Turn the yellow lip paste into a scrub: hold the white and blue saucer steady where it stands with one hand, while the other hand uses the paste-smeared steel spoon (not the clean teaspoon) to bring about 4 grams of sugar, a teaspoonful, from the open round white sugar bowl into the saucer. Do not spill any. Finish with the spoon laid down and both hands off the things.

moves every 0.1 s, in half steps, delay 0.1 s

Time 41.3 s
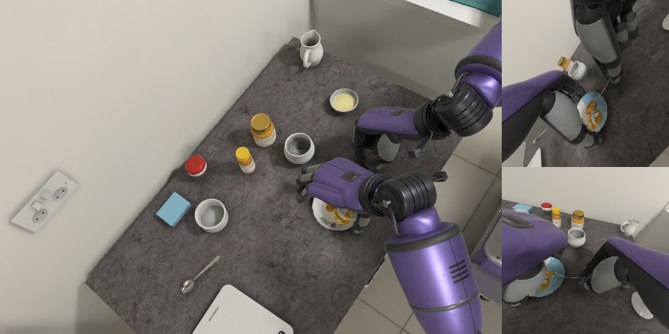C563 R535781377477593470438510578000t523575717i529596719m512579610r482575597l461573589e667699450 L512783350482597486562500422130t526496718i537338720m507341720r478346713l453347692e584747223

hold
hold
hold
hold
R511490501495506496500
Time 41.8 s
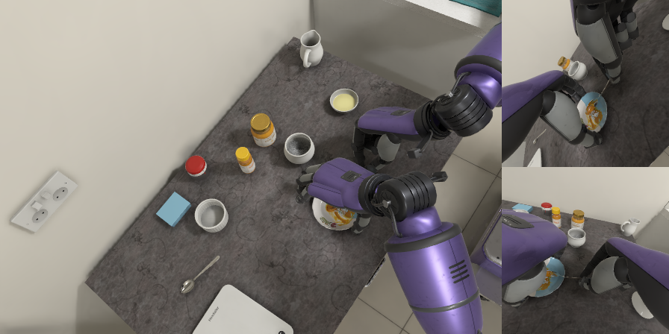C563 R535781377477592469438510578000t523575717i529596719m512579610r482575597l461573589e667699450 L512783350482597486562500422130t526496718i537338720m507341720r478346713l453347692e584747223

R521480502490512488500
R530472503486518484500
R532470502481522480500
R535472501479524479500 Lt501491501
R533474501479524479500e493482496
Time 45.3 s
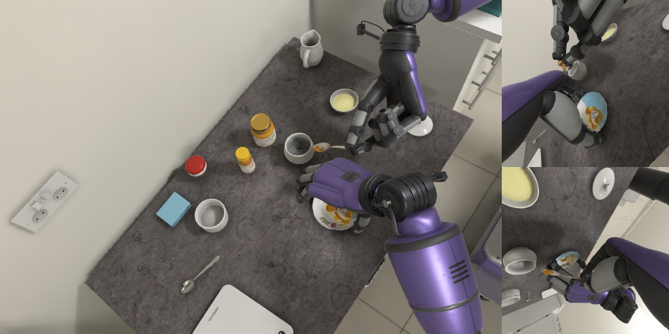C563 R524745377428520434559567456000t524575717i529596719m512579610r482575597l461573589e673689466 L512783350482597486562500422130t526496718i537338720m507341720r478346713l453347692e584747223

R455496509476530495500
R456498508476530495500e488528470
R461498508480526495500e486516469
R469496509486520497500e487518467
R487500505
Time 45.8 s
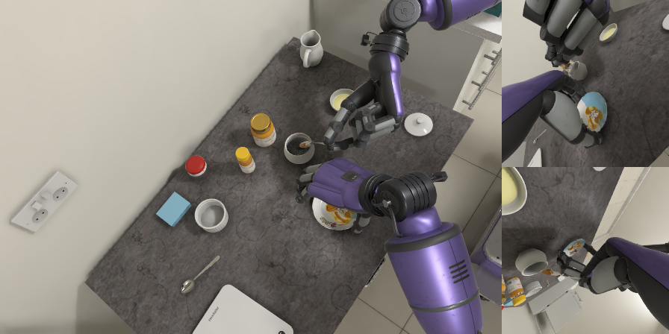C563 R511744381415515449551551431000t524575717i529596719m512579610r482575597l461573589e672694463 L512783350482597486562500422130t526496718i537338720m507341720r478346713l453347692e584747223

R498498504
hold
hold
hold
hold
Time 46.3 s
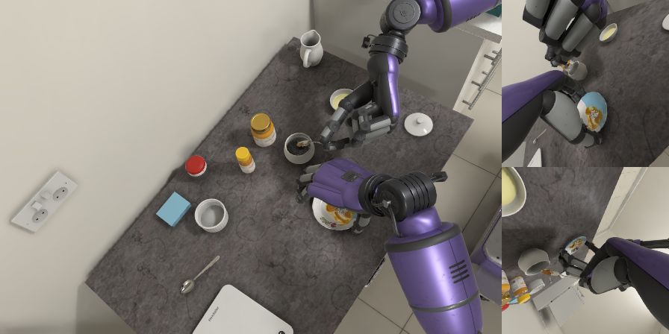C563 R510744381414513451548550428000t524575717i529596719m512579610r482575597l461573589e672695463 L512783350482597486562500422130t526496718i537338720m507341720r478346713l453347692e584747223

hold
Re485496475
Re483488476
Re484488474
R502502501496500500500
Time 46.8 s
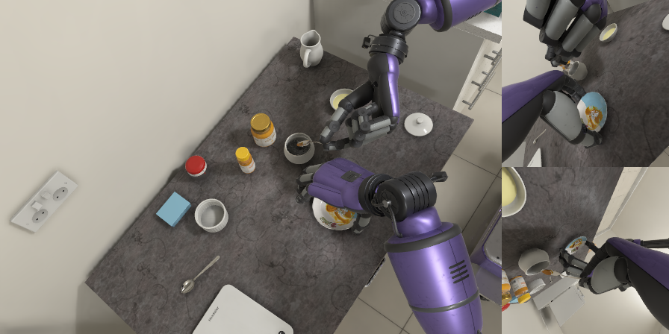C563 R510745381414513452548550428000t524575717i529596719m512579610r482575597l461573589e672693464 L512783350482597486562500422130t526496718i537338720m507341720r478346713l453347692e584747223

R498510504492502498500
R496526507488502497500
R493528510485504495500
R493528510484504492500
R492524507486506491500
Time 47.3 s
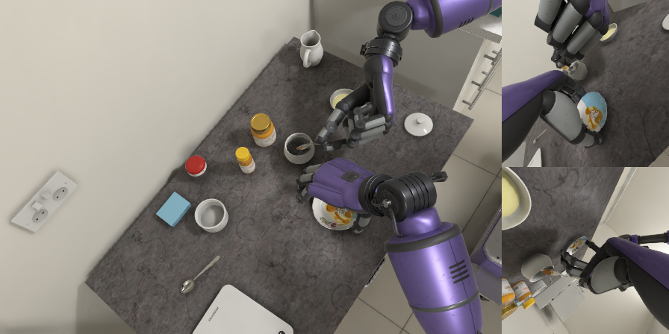C563 R508750384413512451549540423000t524575717i529596719m512579610r482575597l461573589e671698460 L512783350482597486562500422130t526496718i537339720m507341720r478346713l453347692e584747223

R494522504489506490500
R497520501495504493500e469504422
R503518499e472502435
R504512500e478506445
R507510499503500499500e476498435
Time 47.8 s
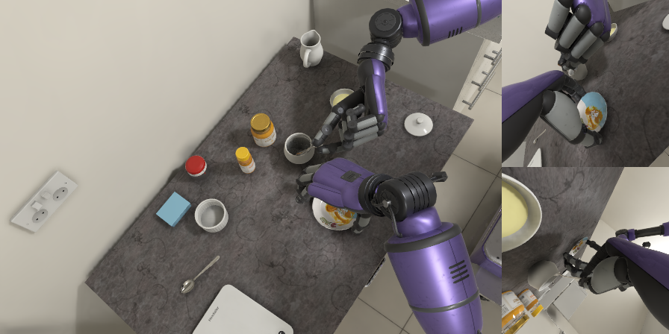C563 R505756385413514452550532419000t524575717i529596719m512579610r482575597l461573589e668701450 L512783350482597486562500422130t526496718i537338720m507341720r478346713l453347692e584747223

R507504499506498501500e469496427
R510502494510494503500e471486422
R514506494514494503500e465474425
R511500496515496505500
R507498499516498508500
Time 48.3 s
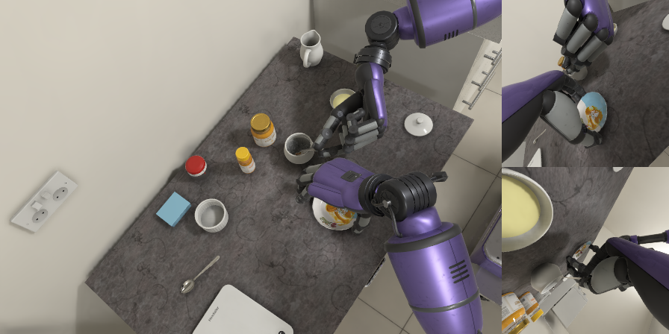C563 R505759385415515449552538424000t523575717i529596719m512579610r482575597l461573589e664698444 L512783350482597486562500422130t526496718i537339720m507341720r478346713l453347692e584747223

R512506497516496508500
R512508497516494508500
R512506497516494508500
R514504498517494506500
R515506496519494507500e483516443
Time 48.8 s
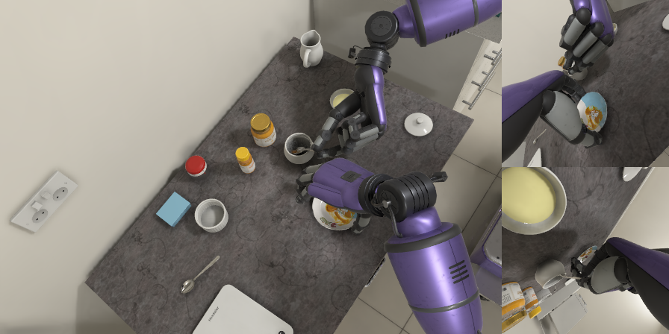C563 R505762385417515447552553433000t523575717i529596719m512579610r482575597l461573589e664694445 L512783350482597486562500422130t526496718i537339720m507341720r478346713l453347692e584747223

R512506497521492508500e487520449 Le499508520
R516512494521494508500e489516463
R512508495520496510500e492512476
R508498497518496509500e489506472
R511500496518494504500
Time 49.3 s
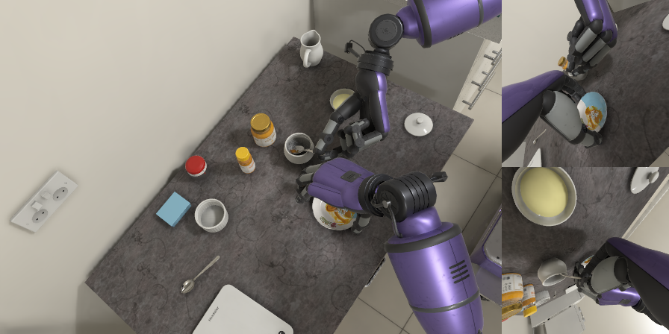C563 R506764384419518445551568448000t524575717i529596719m512579610r482575597l461573589e665696448 L512783350482597486562500422130t526496718i536339720m507341720r478346713l453347692e585747223

R509500495515496505500
R511498496514498509500
R513502495515498514500
R512504493517498515500
R515504492517496515500
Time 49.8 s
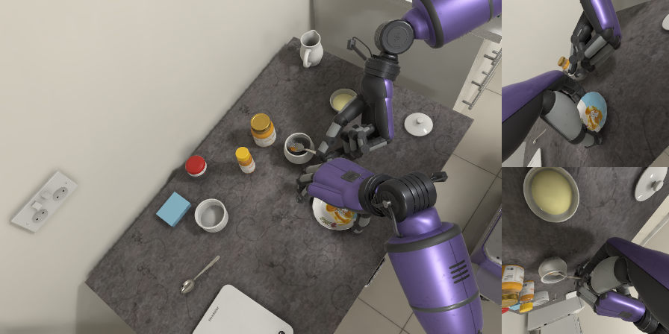C563 R508766383418518445544580460000t524575717i529596719m512579610r482575597l461573589e667693454 L512783350482597486562500422130t526496718i536339720m507341720r478346713l453347692e584748223

R518500491515496514500
R520502490515498514500
R521506488518498513500
R522506486521496517500e508518506
R521506488521498521500e511528510
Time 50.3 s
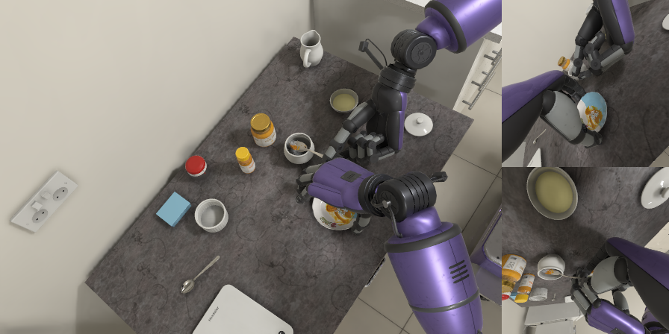C563 R512768380417514446532591474000t524575717i529596719m512579610r482575597l461573589e671689464 L512783350483597486562500422130t526496718i536339720m507341720r478346713l453347692e584748223

R519506489519498520500e510526507
R515496487515498519500e495486497
R512490488512498512500e486454489
R510482494506502505500e482452482
R506490501504504497500e488484483
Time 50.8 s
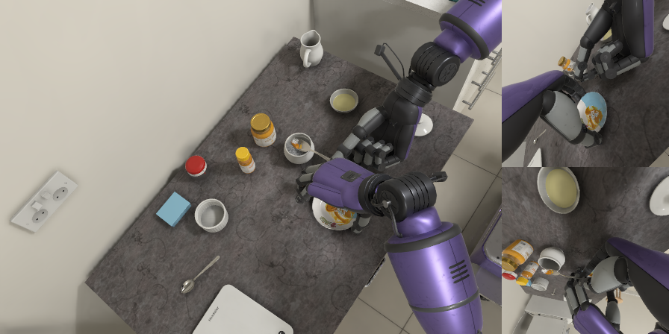C563 R515767377416505445513599489000t524575717i529596719m512579610r482575597l461573589e672681468 L512783350482597486562500422130t526496718i536339720m507341720r478346713l453347692e584748223

Re496516489
hold
hold
R503496499
hold
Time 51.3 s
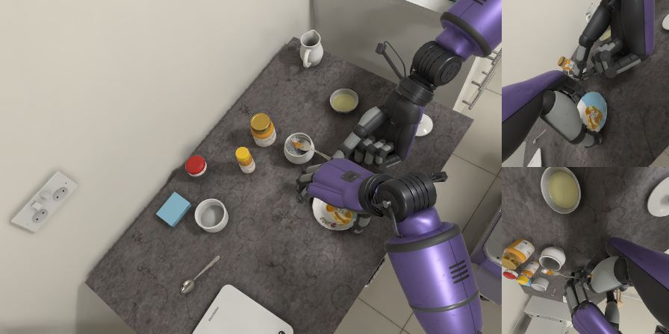C563 R515767377416507446513599492000t524575717i529596719m512579610r482575597l461573589e670673466 L512783350482597486562500422130t526496718i536339720m507341720r478346713l453347692e584748223

hold
hold
hold
R504496502
R504496502496504498500
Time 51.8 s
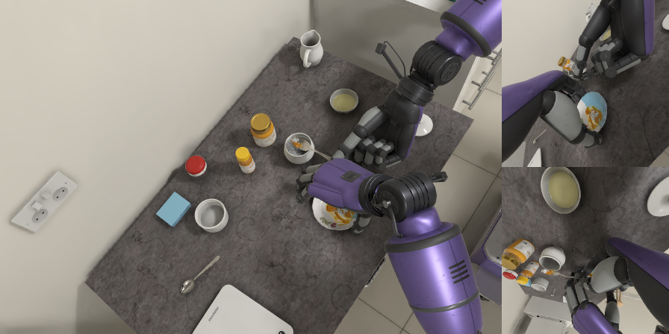C563 R515767377416507446514599492000t524575717i529596719m512579610r482575597l461573589e670673466 L512783350482597486562500422130t526496718i536339720m507341720r478346713l453347692e584748223

hold
R506498496
R515496496496502500500
R527494495497500501500
R539494497497496501500
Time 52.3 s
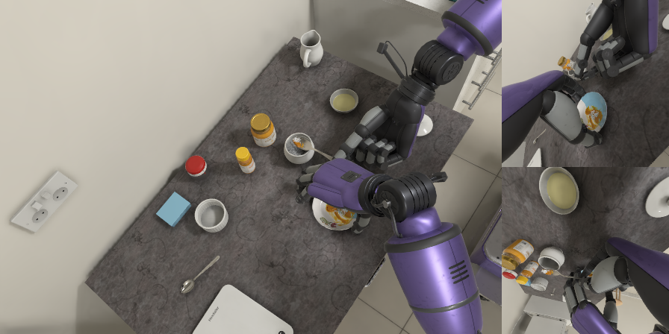C563 R517767378417506445513599491000t524575717i529596719m512579610r482575597l461573589e671674467 L512783350482597486562500422130t526496718i536339720m507341720r478346713l453347692e584748223

R546492493496494500500
R553496492498492499500
R557494488499488502500
R562494483500484504500
R567496481500478504500
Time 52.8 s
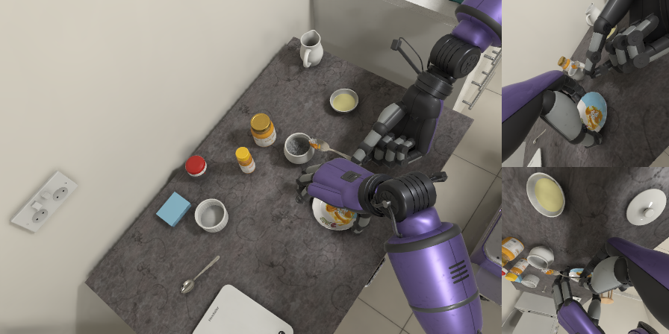C563 R530766376421505439513599491000t524575717i529596719m512579610r482575597l461573589e677672476 L512783350482597486562500422130t526496718i536339720m507341720r478346713l453347692e584748223

R569496482500476504500t502515494i503484494
R568494480500474504500
R564496473498472504500
R554500466499474502500e534600512
R537502456500476500500e511586487
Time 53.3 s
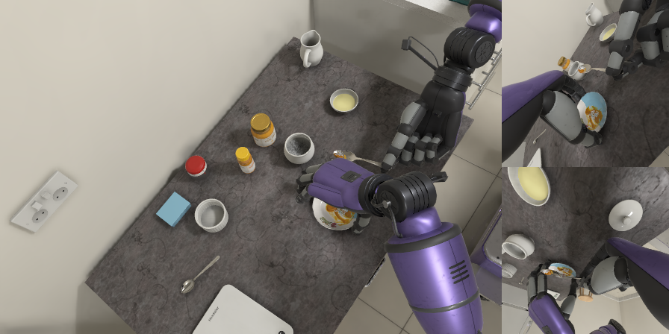C563 R549766371435505424514599494000t524575717i529596719m512579610r482575597l461573589e687684488 L512783350482597486562500422130t526496718i536339720m507341720r478346713l453347692e584748223

R520502445500478500500
R507504439501480498500
R502508441502482496500
R497508447504484497500
R492506456505482498500
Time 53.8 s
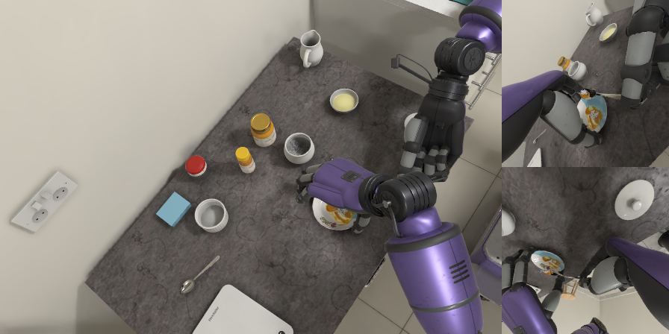C563 R553768357451508413518598499000t524575716i529596719m512579610r482575597l461573589e685695482 L512783350482597486562500422130t526496718i536339720m507341720r478346713l453347692e584748223

R489508477512478495500
R485506499517476493500e451510427
R481500515521476493500e450498424
R484498519528478493500e449484422
R482496518532480498500e452480421
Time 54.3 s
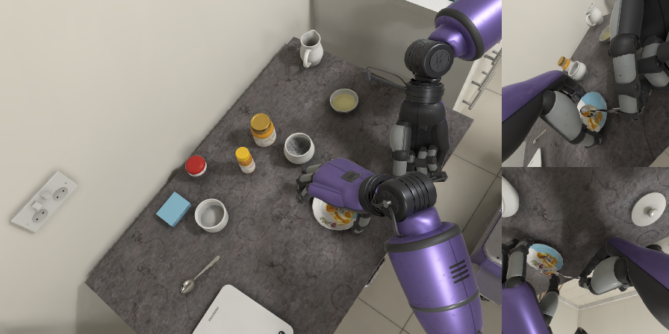C563 R551771354473523407523596517000t524575716i529596719m512579610r482575597l461573589e674695467 L512783350482597486562500422130t526496718i536339720m507341720r478346713l453347692e584748223

R483498516533482501500e453476419
R486504515534484503500e459474424
R490506515534484508500e466482432
R493506514535486510500e473488442
R494506513534486512500e477488451
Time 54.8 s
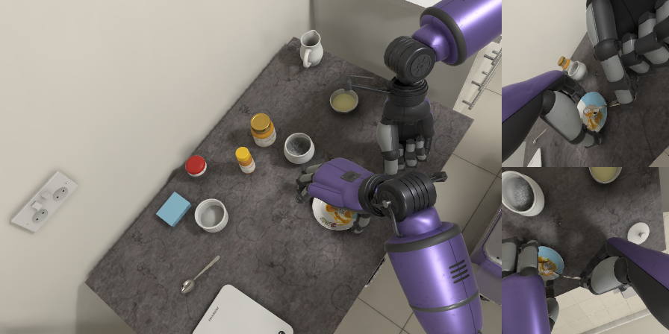C563 R548774360490549413516587547000t524575716i529596719m512579610r482575597l461573589e665687450 L512783350482597486562500422130t526496718i536339720m507341720r478346713l453347692e584748223

R494508513533486514500e479492456
R492506512532484516500e483500458
R491500514531482515500e486506460
R492500512528482516500e486508464
R489502513527480518500e489512472
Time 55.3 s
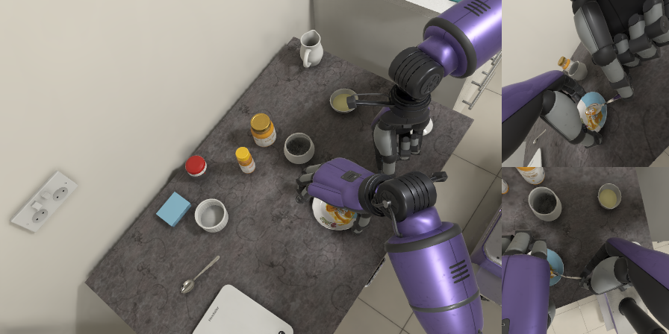C563 R546777364496570429496571571000t524575716i529596719m512579610r482575597l461573589e661683443 L512783350482597486562500422130t526496718i536339720m507341720r478346713l453347692e584747223

R488500516526478519500e494516481
R489500517524478519500e495514487
R489500514523480520500e499522493
R489500514523480522500e504524502
R489502513520480523500e510534512
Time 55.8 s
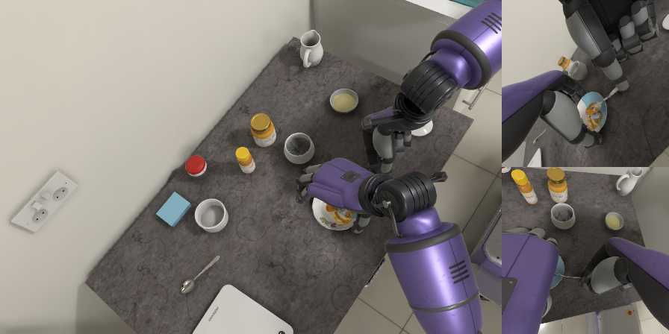C563 R542779370497584446470550581000t524575716i529596719m512579610r482575597l461573589e661684442 L512783350482597486562500422130t526496718i536339720m507341720r478346713l453347692e584748223

R489500513519480525500e510534516
R490504511519480525500e513532520
R490504511518480527500e517542524
R490504511515482528500e519548525
R494504508511486523500e521552521
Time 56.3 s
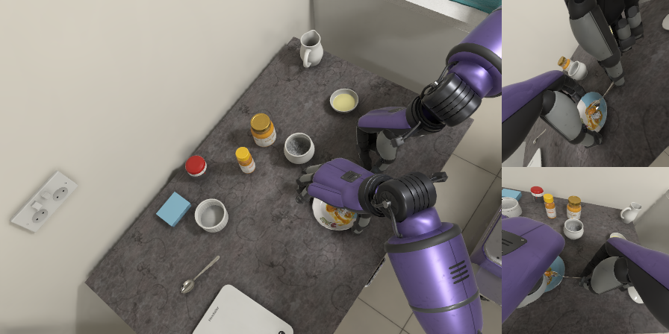C563 R538780374487591462445526580000t524575716i529596719m512579610r482575597l461573589e664690448 L512783350482597486562500422130t526496718i536339720m507341720r478346713l453347692e584748223

R496504505507490517500e518550513
R497502501502496510500
R500500500
hold
hold
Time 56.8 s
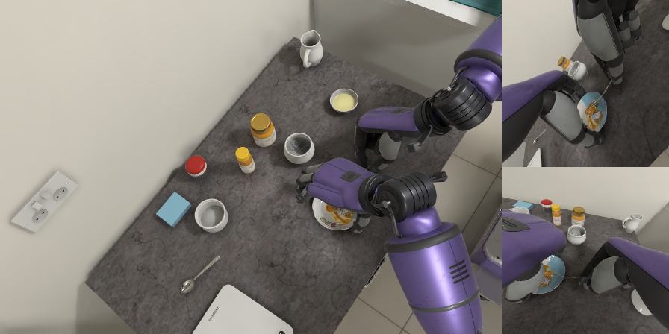C563 R536781376480591465438516577000t524575716i529596719m512579610r482575597l461573589e667697452 L512783350482597486562500422130t526496718i536339720m507341720r478346713l453347692e584748223

hold
R503498499500498500500
hold
R501498498
hold
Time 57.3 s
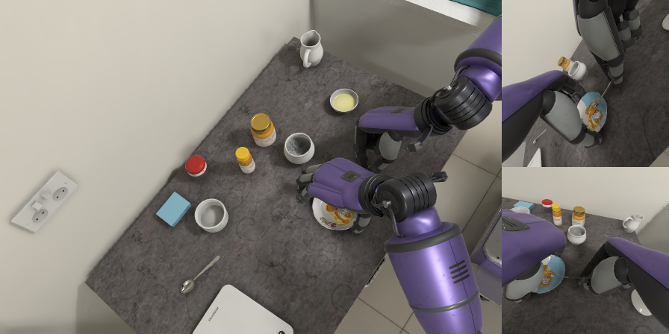C563 R536781376480591464438516577000t524575716i529596719m512579610r482575597l461573589e668697453 L512783350482597486562500422130t526496718i536339720m507341720r478346713l453347692e584748223

hold
hold
hold
hold
hold
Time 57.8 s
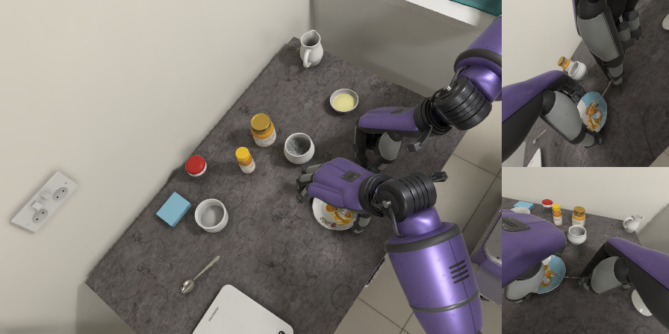C563 R536781376480591464438516577000t524575716i529596719m512579610r482575597l461573589e668697452 L512783350482597486562500422130t526496718i536339720m507341720r478346713l453347692e584748223

hold
R513490500496506494500
R522480500490514488500
R530472501486518484500
R534470503483522480500 Lt500491500i501506500m499503499
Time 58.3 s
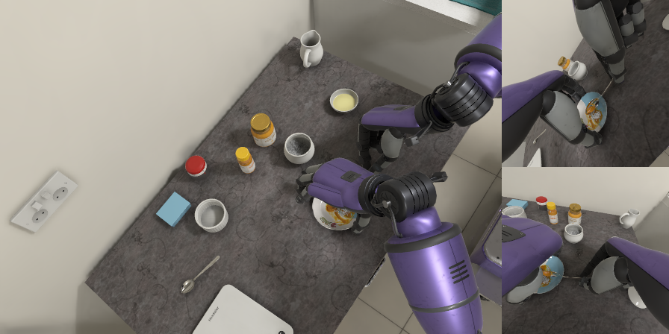C563 R539779376482590461444523580000t524575716i529596719m512579610r482575597l461573589e668697453 L512783350482597486562500422130t526496718i536339720m507341720r478346713l453347692e584748223

R536472504479524479500
R535474501479522479500e497488501
R535474501479522479500e496474505
R531470504479522479500e496462509
R530468508477522480500t503516495e497464512
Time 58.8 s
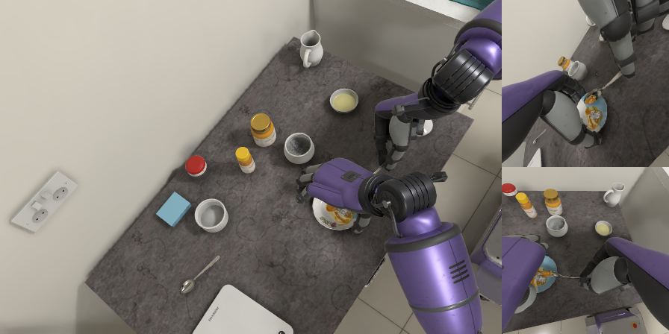C563 R549772376486584448469546583000t524575716i529596719m512579610r482575597l461573589e668694456 L512783350482597486562500422130t526496718i538339719m506342719r478346713l453347692e584748223

R527468509477522478500e499476506
R524466510479522479500e498476504
R522466509479522479500e498478504
R520466510478524481500e501484507
R518468509477524482500e499484506
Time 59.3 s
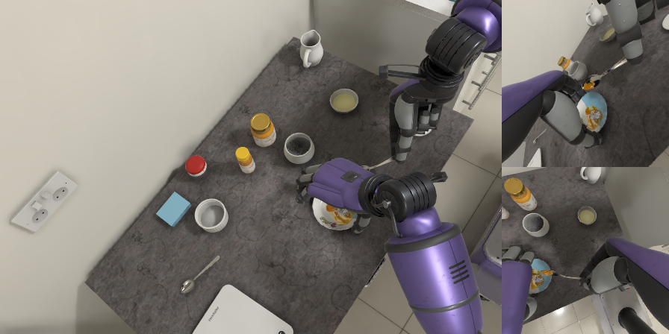C563 R555763377485575435498565576000t524575717i529596719m512579610r482575597l461573589e670686462 L512783350482597486562500422130t526496718i538339719m506342719r478346713l453347692e584748223

R514470509477522482500e502488505
R509470509477522482500e499488502
R507472508477524484500e500490504
R505474504476524486500e502500505
R501474503476524486500e504494506
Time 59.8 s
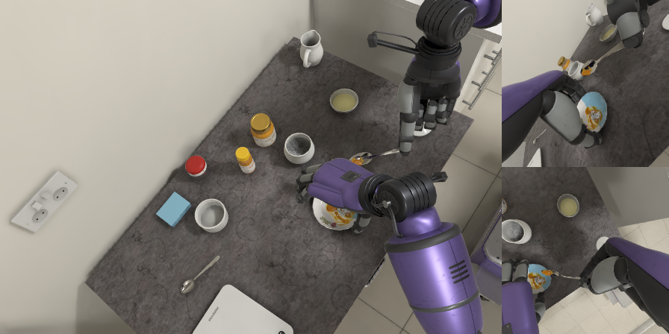C563 R557755379478562425525578557000t524575717i529596719m512579610r482575597l461573589e672681468 L512783350482597486562500422130t526496718i538339719m506342719r478346713l453347692e584748223

R499478502476524486500e501500503
R492480498475524488500e503520499
R491484496476524490500
R485488495475524492500
R484492492475526492500
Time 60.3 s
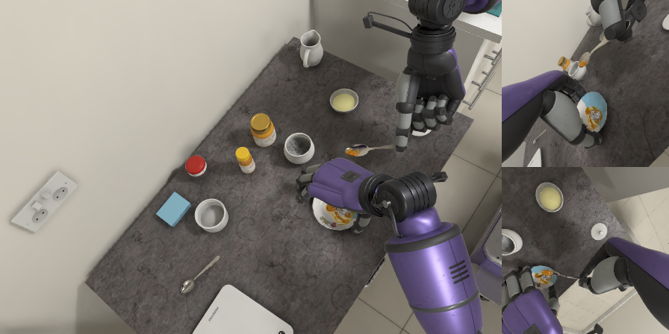C563 R554749378465548419545584531000t524575717i529596719m512579610r482575597l461573589e675681472 L512783350482597486562500422130t526496718i538339719m506342719r478346713l453347692e584748223

R479492492475526492500
R477490493475526492500
R473490496474526494500 Li499506501m501502501
R472492498474528494500
R470492499474528494500
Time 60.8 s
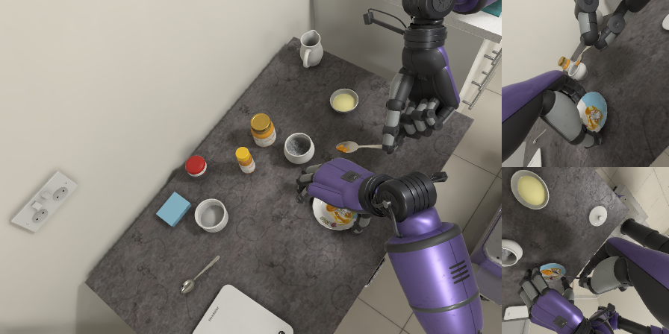C563 R546746376449533421556583498000t524575717i529596719m512579610r482575597l461573589e677691473 L512783350482597486562500422130t526496718i537339719m507341719r478346713l453347692e584748223

R465492499476528495500e502538487
R462494501476528495500e499536484
R459496502476528495500
R458496504475528497500
R454496502477528498500e494518481
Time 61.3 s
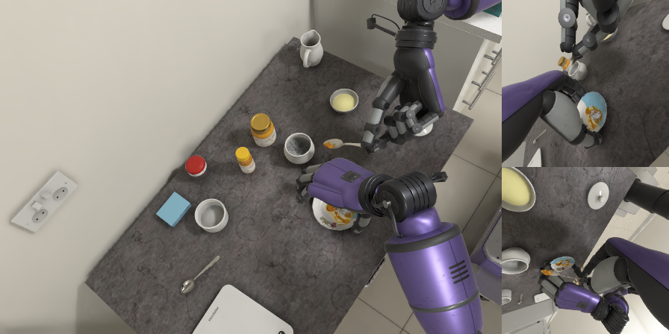C563 R534745377431521430558574465000t524575717i529596719m512579610r482575597l461573589e679699472 L512783350482597486562500422130t526496718i537339719m507341720r478346713l453347692e584748223

R453498501478528496500e488484488
R449496504478530496500e482472487
R447500508478530496500e478478481
R445502509476528495500e477492469
R452502508482524496500e476506462
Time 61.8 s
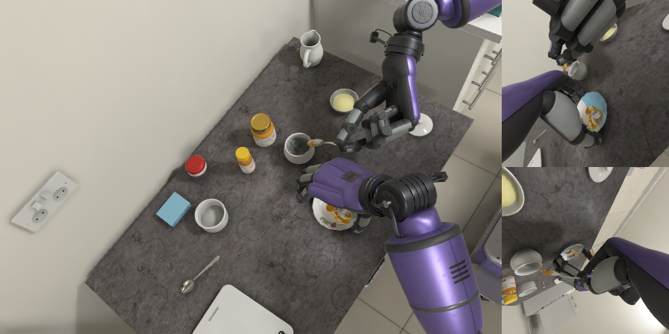C563 R518744379416512448548559436000t524575717i529596719m512579610r482575597l461573589e677695472 L512783350482597486562500422130t526496718i537339719m507341720r478346713l453347692e584748223

R462500504487518498500e479512461
R481498502494510499500
hold
hold
hold
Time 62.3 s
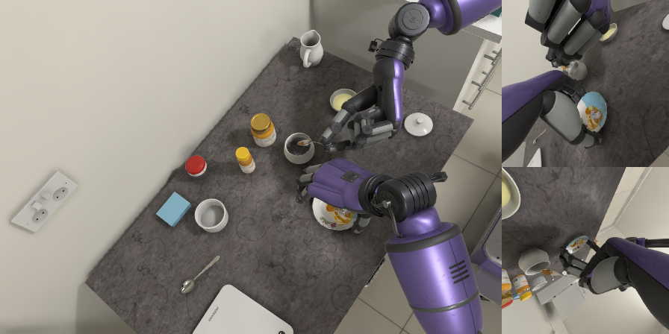C563 R510745381411510456543552426000t524575717i529596719m512579610r482575597l461573589e675694468 L512783350482597486562500422130t526496717i537339719m507341720r478346713l453347692e584748223

hold
R504498497502502501500
R500500500498502499500
R496504505492500494500
R489510513486502489500
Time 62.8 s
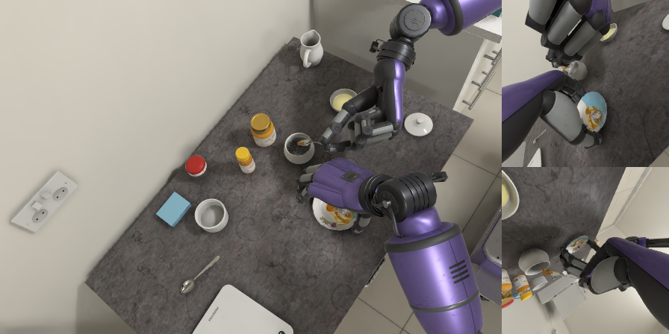C563 R510745381410510457542551425000t524575717i529596719m512579610r482575597l461573589e675695468 L512783350482597486562500422130t526496718i537339719m507341720r478346713l453347692e584748223

R485516513482502487500
R485520513484504488500
R488522512486504487500
R491522509490504488500
R496520507493504492500
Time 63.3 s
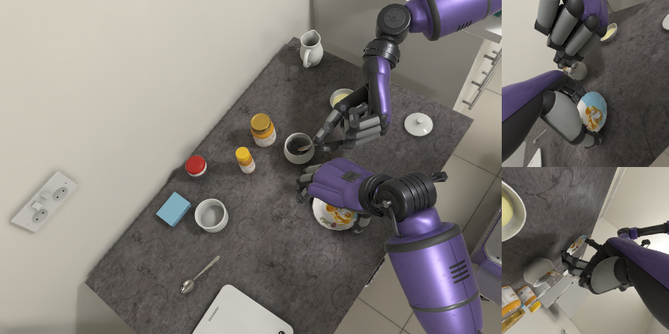C563 R506752385412516455548533419000t524575717i529596719m512579610r482575597l461573589e671700458 L512783350482597486562500422130t526496718i537339719m507341720r478346713l453347692e584748223

R501520503497504496500
R504516500
R504510497504502502500
R504504500505500503500
R504502500510496503500
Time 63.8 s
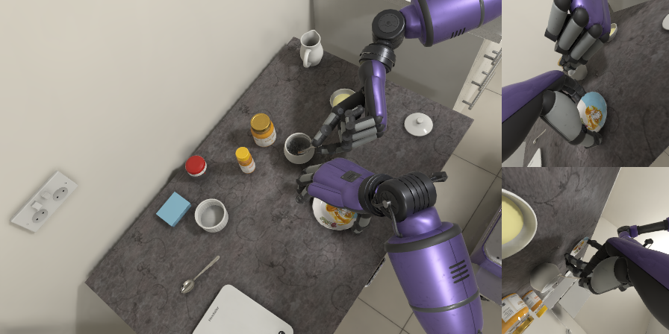C563 R505757385412517455548530418000t524575717i529596719m512579610r482575597l461573589e669703452 L512783350482597486562500422130t526496718i537339719m507341720r478346713l453347692e584748223

R505502498514494503500
R506504496515494505500
R507508495516496508500
R509510495516496508500
R508506497516496508500
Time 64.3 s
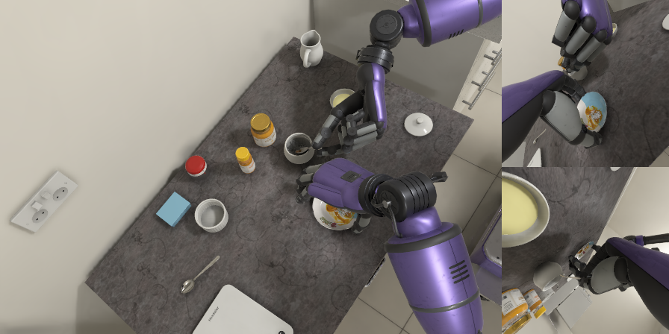C563 R505759385414518453550543425000t524575717i529596719m512579610r482575597l461573589e667700450 L512783350482597486562500422130t526496718i537339719m507341720r478346713l453347692e584748223

R508506497516494508500
R508506497517492506500
R507506499517492506500
R508504497518492509500
R512506495520492510500e483488467
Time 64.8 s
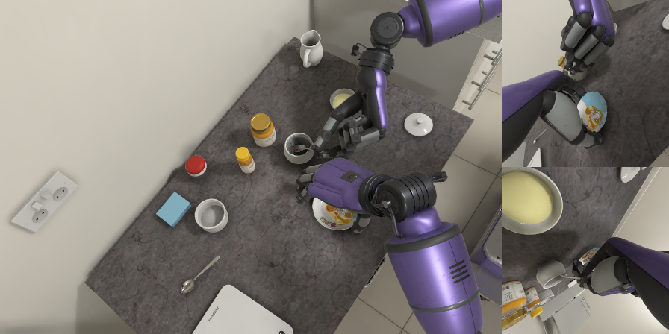C563 R505762385416518450551557436000t524575717i529596719m512579610r482575597l461573589e667698450 L512783350482597486562500422130t526496718i537339719m507341720r478346713l453347692e584748223

R512506495521494508500
R508502497521494508500
R508500497519494507500
R509504495516494508500
R509502495514496509500
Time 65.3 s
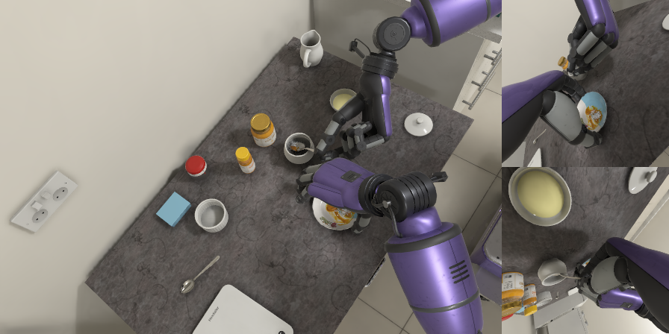C563 R507765383417519448548572450000t524575717i529596719m512579610r482575597l461573589e667693453 L512783350482597486562500422130t526496718i537339719m507341720r478346713l453347692e584748223

R510504494514498511500
R513504491517498515500
R514506489516498517500
R517504488514498516500
R520504487515498514500 Lt501491500i499506500m500503499
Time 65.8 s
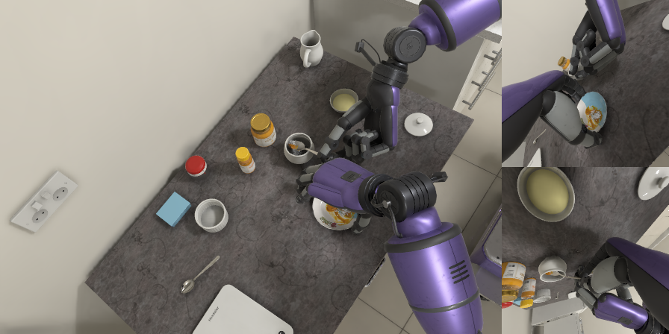C563 R509767381415515449538584462000t524575717i529596719m512579610r482575597l461573589e670691460 L512783350482597486562500422130t526496718i537339719m507341720r478346713l453347692e584748223

R520504485517498515500e507522504
R520506483520498519500e507526504
R519512485522498524500e505510504
R517506484521498526500e493476496
R517502484521498521500i502486495e480442481
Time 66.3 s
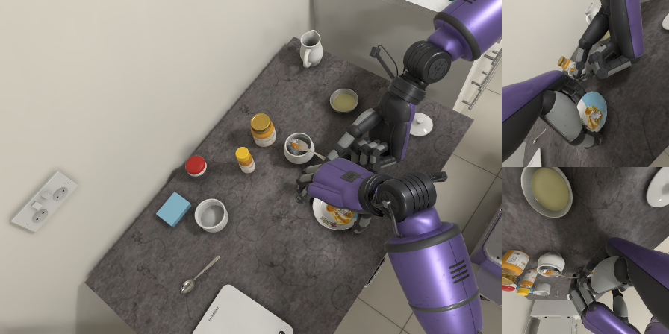C563 R513769378414506450519596478000t524575717i529596719m512579610r482575597l461573589e673688467 L512783350482597486562500422130t527496717i537339719m507341719r478346713l453347692e584748223

R512496488515500514500e473432464
R508494493508504506500e476450462
R506494496506504501500
hold
R504494495
